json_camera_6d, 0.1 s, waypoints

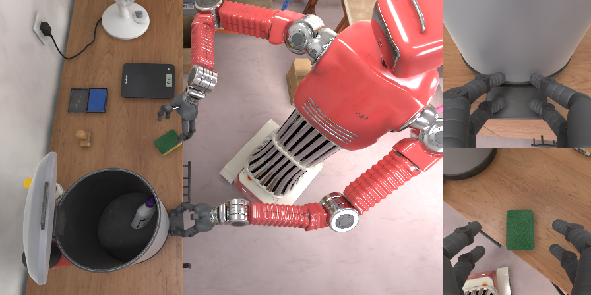R -174 -70 1000, -49 59 64, -62 -75 21, 90, tips 18 -53 147, 18 53 147, -18 53 147, -18 -53 146. L -157 259 981, -89 22 41, -9 -94 32, 30, tips 18 23 147, 18 -23 147, -18 -23 147, -18 23 147. Camera 1065, 11 -33 -94
{"right": {"position": [-0.174, -0.070, 1.000], "rotation": [-0.605, 0.297, -0.739, -0.624, -0.753, 0.209], "gripper": 0.090, "thumb": [0.018, -0.053, 0.147], "index": [0.018, 0.053, 0.147], "middle": [-0.018, 0.053, 0.147], "ring": [-0.018, -0.053, 0.146]}, "left": {"position": [-0.157, 0.259, 0.981], "rotation": [-0.456, -0.251, -0.854, -0.090, -0.942, 0.325], "gripper": 0.030, "thumb": [0.018, 0.023, 0.147], "index": [0.018, -0.023, 0.147], "middle": [-0.018, -0.023, 0.147], "ring": [-0.018, 0.023, 0.147]}}

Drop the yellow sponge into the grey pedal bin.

{"right": {"position": [-0.176, -0.071, 1.023], "rotation": [-0.620, 0.304, -0.723, -0.608, -0.769, 0.198], "gripper": 0.090, "thumb": [0.018, -0.052, 0.146], "index": [0.018, 0.052, 0.147], "middle": [-0.018, 0.052, 0.147], "ring": [-0.018, -0.052, 0.146]}, "left": {"position": [-0.156, 0.262, 0.989], "rotation": [-0.466, -0.246, -0.850, -0.092, -0.942, 0.323], "gripper": 0.030, "thumb": [0.018, 0.023, 0.147], "index": [0.018, -0.023, 0.147], "middle": [-0.018, -0.024, 0.147], "ring": [-0.018, 0.027, 0.148]}}
